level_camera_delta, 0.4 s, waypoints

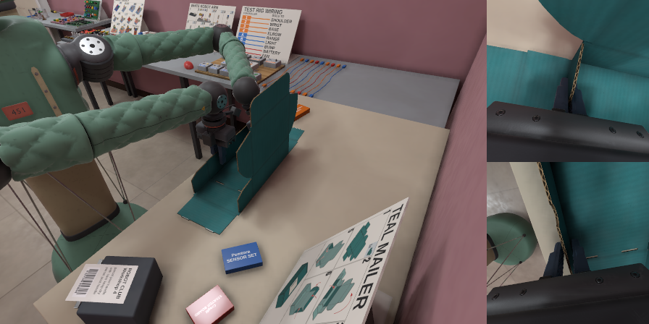R -108 543 706, -1 100 0, 85 1 -53, 16. L 77 567 798, 44 85 -28, -54 0 -84, 3. Base. Camera 586, -4 62 78, 100 6 0

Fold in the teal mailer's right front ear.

R475443485511531496500 L501507501501499501497
